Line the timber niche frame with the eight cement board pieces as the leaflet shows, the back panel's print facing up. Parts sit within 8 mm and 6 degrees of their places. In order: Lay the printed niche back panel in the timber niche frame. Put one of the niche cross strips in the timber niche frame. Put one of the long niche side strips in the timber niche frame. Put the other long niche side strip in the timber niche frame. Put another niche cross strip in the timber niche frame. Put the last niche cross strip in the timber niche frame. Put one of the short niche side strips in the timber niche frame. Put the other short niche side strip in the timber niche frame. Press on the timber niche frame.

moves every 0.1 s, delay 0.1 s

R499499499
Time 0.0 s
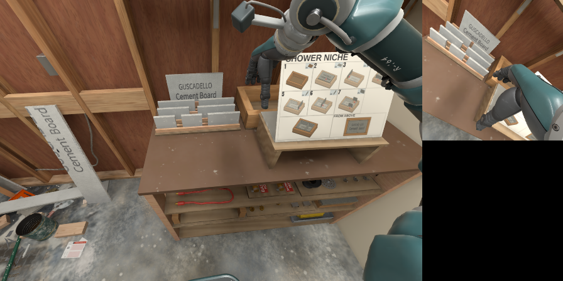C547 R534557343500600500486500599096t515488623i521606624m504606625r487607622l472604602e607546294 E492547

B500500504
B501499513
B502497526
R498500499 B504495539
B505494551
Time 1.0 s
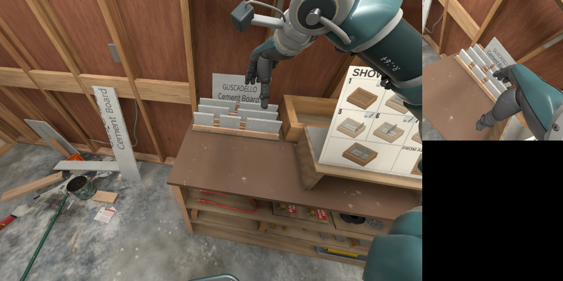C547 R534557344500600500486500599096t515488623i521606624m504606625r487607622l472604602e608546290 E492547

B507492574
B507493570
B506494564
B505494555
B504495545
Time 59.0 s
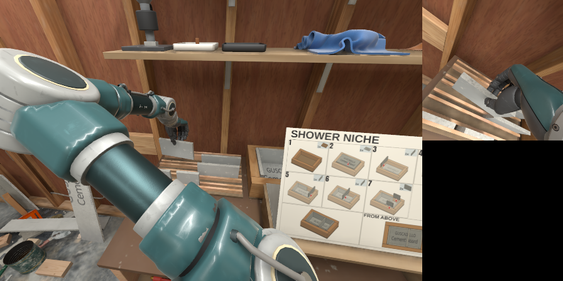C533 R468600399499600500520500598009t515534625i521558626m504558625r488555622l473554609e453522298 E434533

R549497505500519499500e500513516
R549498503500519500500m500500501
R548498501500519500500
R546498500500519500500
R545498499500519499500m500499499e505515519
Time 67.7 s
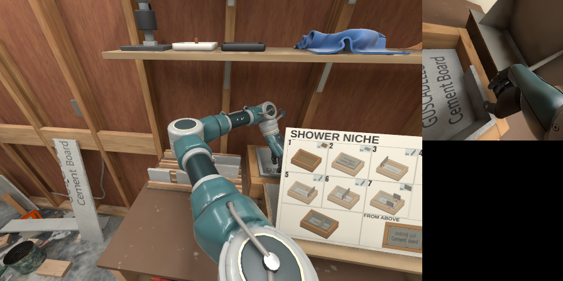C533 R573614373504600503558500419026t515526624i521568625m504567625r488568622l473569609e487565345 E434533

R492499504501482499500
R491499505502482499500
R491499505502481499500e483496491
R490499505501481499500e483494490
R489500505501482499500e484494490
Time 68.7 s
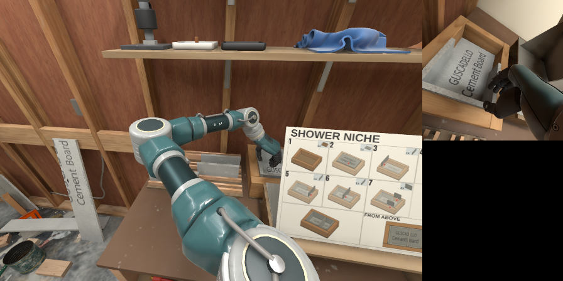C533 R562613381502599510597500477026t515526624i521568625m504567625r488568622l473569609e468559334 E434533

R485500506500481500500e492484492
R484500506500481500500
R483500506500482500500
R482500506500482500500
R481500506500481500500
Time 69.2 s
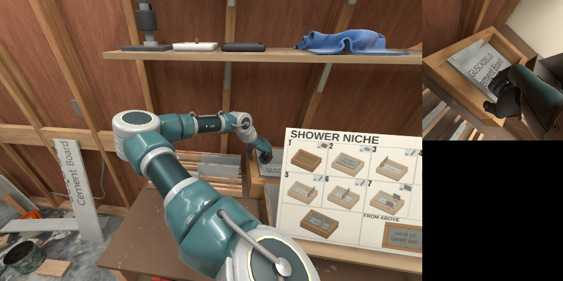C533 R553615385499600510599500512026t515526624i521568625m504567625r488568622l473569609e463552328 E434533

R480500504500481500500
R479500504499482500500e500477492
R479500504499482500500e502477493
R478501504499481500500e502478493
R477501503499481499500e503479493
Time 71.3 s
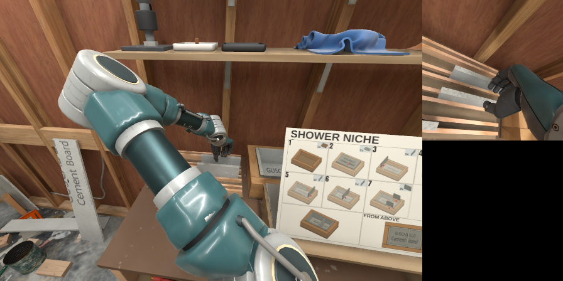C533 R513617390499600500538500593026t515526624i521568625m504567625r488568622l473569609e462523314 E434533

Re484524499
Re478535498
Re478540498
Re481542498
R501500498e485542499
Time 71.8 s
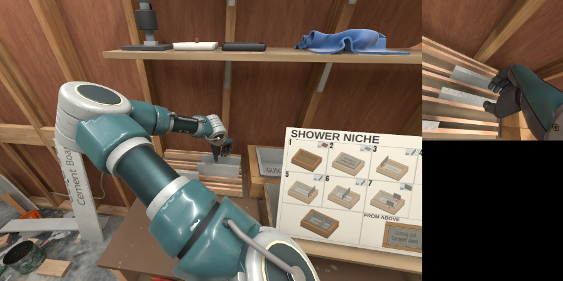C533 R513616390499600500538500592026t515526624i521568625m504567625r488568622l473569609e454536312 E434533

Re487546499
Re490546499
Re494544499
hold
R501500498
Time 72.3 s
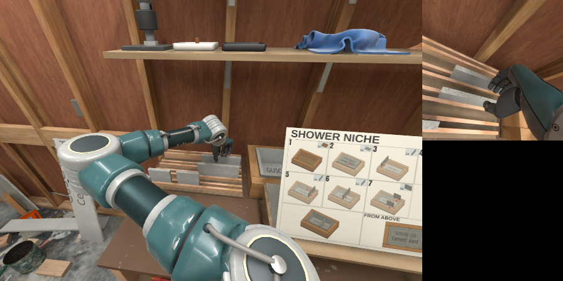C533 R513616390499600500538500592026t515526624i521568625m504567625r488568622l473569609e447559311 E434533

R501499498500500500500
hold
hold
R500502499500497500500t500502500i500498500m500499500r500497500l499499500
R500504499500493500500i500499500l499497500
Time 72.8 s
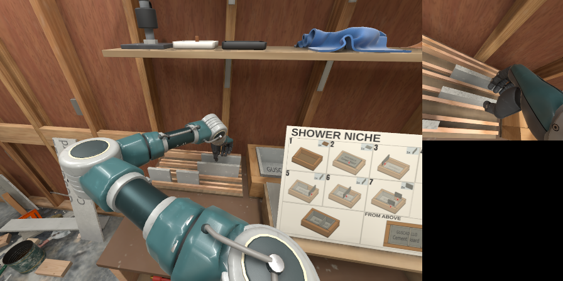C533 R513616390500600500538500593026t515526624i521568625m504567625r488568622l473569609e447560310 E434533

R501506498500490500500t500507499i500497500m500498500l500497500
R501508498500489500500t500501500i500499500m499500500
R501509499500488500500t500504499i500497499m500499499
R501509499500487500500t500499500i500499500m500499500
R501511499501488501500t500502500i500498500
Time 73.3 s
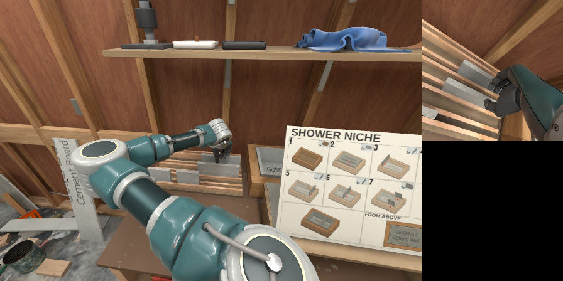C533 R513620390500600500518500598019t515531624i521564625m504565625r488565622l473566609e449562313 E434533

R500514498501490501500t500504499i500498500m500499500
R501516498t500505499i500497499m500499500
R500514499t500498500i500501500
R500508499500500500500t499496501
hold
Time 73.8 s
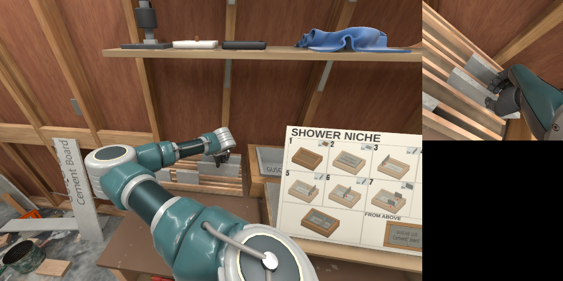C533 R513628390499600500507500600015t515533623i521563625m504564625r488565622l473566609e451568316 E434533

Rt500498501
hold
Rt500502500i500498500m500498500r500496500l500497500
Rt500505500i500496500m500496500r500494500l500495500
Rt500505500m500496500r500494499l500495500
Rt500504500i500496500m500495500r500494499l500495500
Rt500505500i500496500m500495500r500494500l500495500
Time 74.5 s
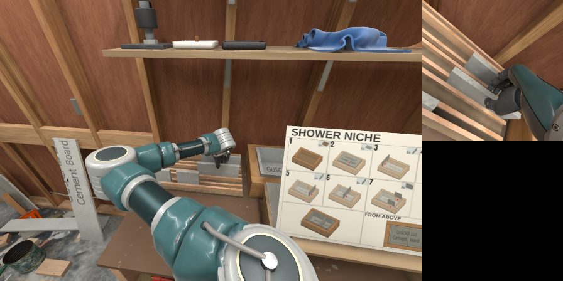C533 R513628390500600500507500600012t515533624i521561625m504560625r488560622l473562609e451568316 E434533

Rt500500499i500495500m500495500l500495500
Rt500504499i500499500m500500499r500499500
Rt501509497i500499499m500500499r500498499
Rt501512497i499499499
Ri499497498m500498499
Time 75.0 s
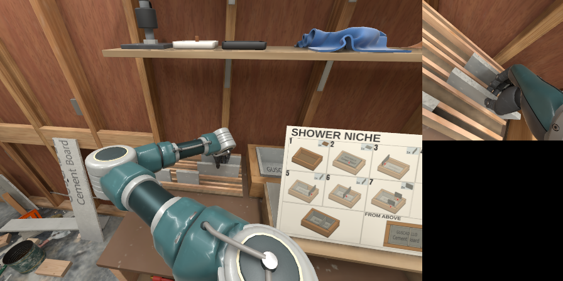C533 R513628390500600500507500600010t515533625i521559626m504558625r487556622l473556609e451568316 E434533

hold
Rt501509498i500496499
hold
R501497498
R501487498t500509497
R500473499e500483502
R500458499
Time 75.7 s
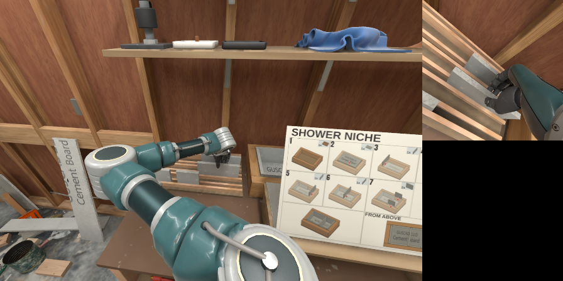C533 R513626390500600500507500600009t515535625i521559625m504558625r487556622l473556609e451567316 E434533

R502448499
R510448499500503500500
R521454501500506500500e511475510
R536470503500510500500e519482519
R549486504500514500500e524493526
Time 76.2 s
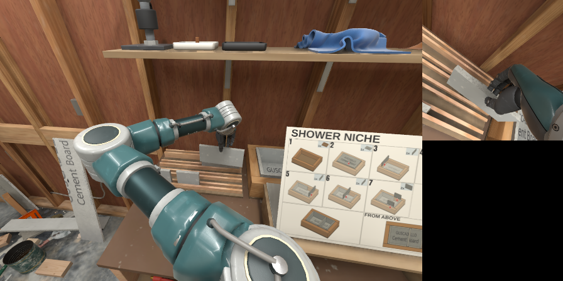C533 R517602391500600500511500599009t515535624i521559626m504558625r487556622l473556609e453553317 E434533

R555496504500517500500e526500528
R555498503500517500500
R554498501500517500500
R554498500500517500500
R554498500501517499500
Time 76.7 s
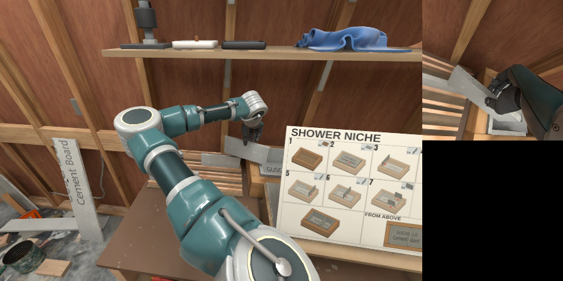C533 R545599393499600500540501592009t515535624i521559626m504558625r487556622l473556609e467551331 E434533

R555499499501517499500t499508498m500498500r501497499
R554499498500518500500
R555498497500518500500
R555498496500518499500
R554498495500518499500
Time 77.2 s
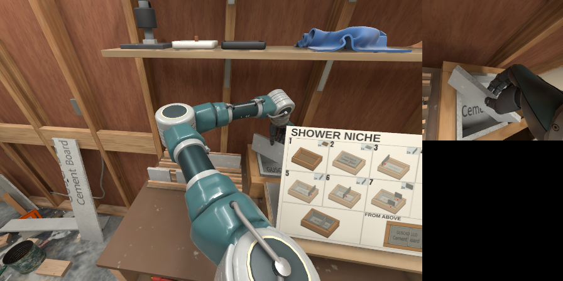C533 R575599393499600500568501574009t515535625i521559626m504558625r488555622l473556609e485554343 E434533

R554498494501518499500e540504513
R554498493501518500500
R553498492500518500500
R551498492500517499500
R544499493501514499500
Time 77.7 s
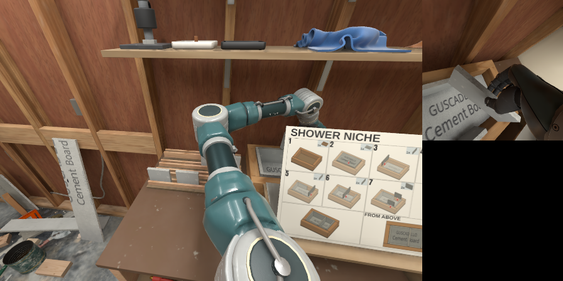C533 R604598391499600500588501547009t515535625i521559626m504558625r488555622l473556609e506557349 E434533

R534498494501511500500
R518498496500507500500
hold
hold
hold
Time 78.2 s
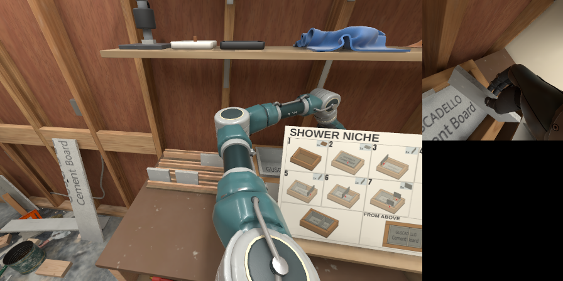C533 R618598389499600500595501531009t515535625i521559626m504558625r488555622l473556609e519559350 E434533

hold
R500499498
R497502498501499499500
R490507497502497499500
R489513498502497500500
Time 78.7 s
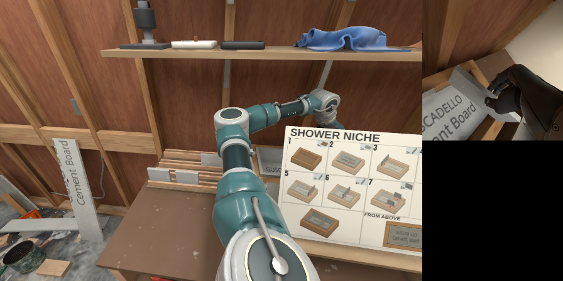C533 R618599389500600501595500531009t515535625i521559626m504558625r488555622l473556609e518559350 E434533

R493519498
R503521498501502500500
R511520498500506499500
R517518497500509499500
R518517496500511499500
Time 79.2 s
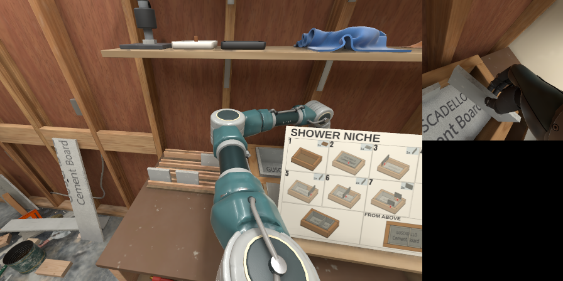C533 R617609388500600502595499530009t515535625i521559626m504558625r488555622l473556609e516561350 E434533

R518516495500511499500
R518515496501511499500t498508497
R518515496501511499500
R517516496500510499500
R515514497500508499500
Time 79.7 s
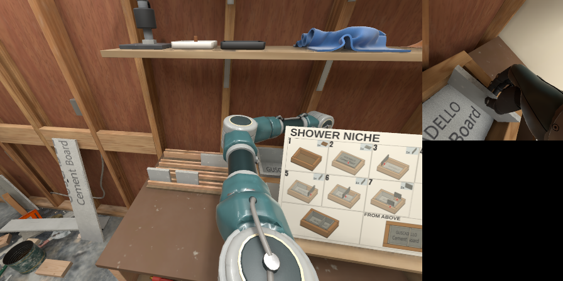C533 R627619387502600503600498510009t515535624i521559626m504558625r488555622l473556609e525565350 E434533

R511510497500505499500
R506506497
R502502498
hold
hold
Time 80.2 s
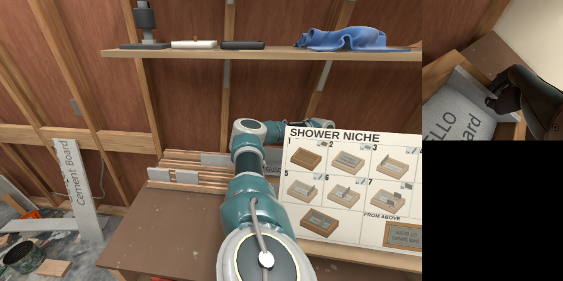C533 R633624386503600502600497502009t515535624i521559626m504558625r488555622l473556609e531567350 E434533

hold
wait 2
R498499498
hold
hold
R499498498
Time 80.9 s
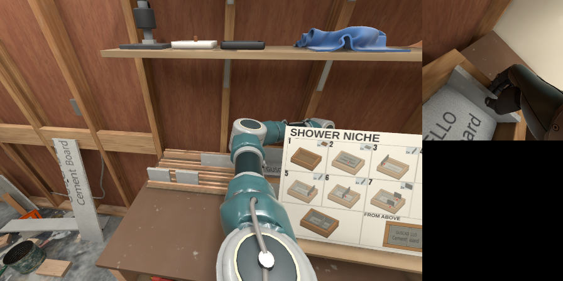C533 R633625386503600502600497502009t515535624i521559626m504558625r488555622l473556609e530567350 E434533

hold
R499500498t499504499i500498499m500499499r500499499
R499501499t500499500i500499500m500499500r500499500
R499501499i500501500m500501500r500501500l500501500
Rt500499500i500502500m500502500r500502500l500502500
R499500498t500499500i500503500m500504500r500503500l500503500
R499498498t500498499i500504500m500504500r500504500l500504500
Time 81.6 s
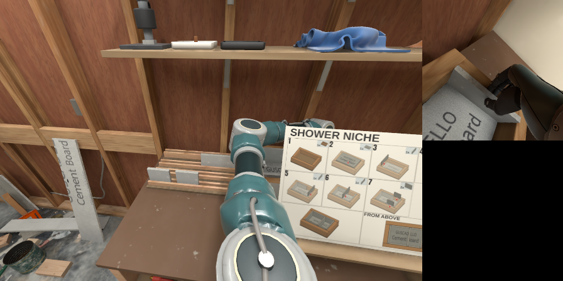C533 R633625386503600502600497502011t515532625i521560625m504558625r488556622l473557609e531567350 E434533

R499491499t500493499i500509500m500510500r500511500l500507500
R499479499t500494500i500507500m500507500r500508500l499511500
R490473501500496500500i500503500r500508500l500508500
R474476507500490500500r500503500l500505500
R461484512500485501500l500502500
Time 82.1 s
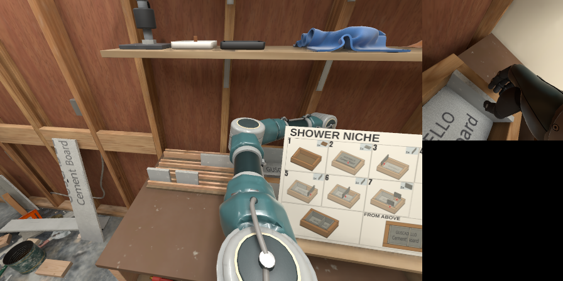C533 R631618387503600502600497504027t515526624i521568625m504567625r488566622l473568609e528566350 E434533

R455491514500482501500e467489500
R454496514500481500500t500501500e465489499
R454499513500481500500e468490498
R453499512499481500500e469489496
R452499511499482500500e468489494
